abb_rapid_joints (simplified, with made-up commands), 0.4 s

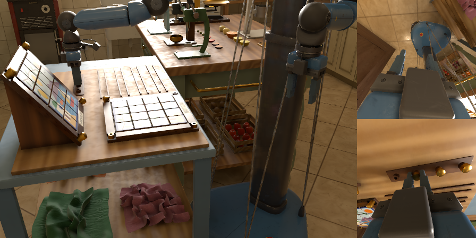R joints 39 28 57 0 -86 -8, 486 -541 922, 0 0 -100, -51 -86 0, 20. L joints 4 -41 139 0 -99 -4, 190 223 995, 0 0 -100, 0 -100 0, 56. Torso joints 842. Base. Camera 1085 626 1399, -62 -63 -46, -71 70 -1
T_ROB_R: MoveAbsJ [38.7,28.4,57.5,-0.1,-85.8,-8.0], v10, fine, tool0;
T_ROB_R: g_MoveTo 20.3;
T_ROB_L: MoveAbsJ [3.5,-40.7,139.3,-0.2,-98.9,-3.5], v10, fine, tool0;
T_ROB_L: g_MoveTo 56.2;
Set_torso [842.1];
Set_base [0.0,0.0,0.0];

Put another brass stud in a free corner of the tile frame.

T_ROB_R: MoveAbsJ [38.6,27.5,64.4,-0.1,-91.7,-7.9], v80, fine, tool0;
T_ROB_R: g_MoveTo 0.3;
T_ROB_L: MoveAbsJ [3.6,-40.7,139.3,-0.2,-98.9,-3.6], v10, fine, tool0;
Set_base [0.0,0.1,0.0];
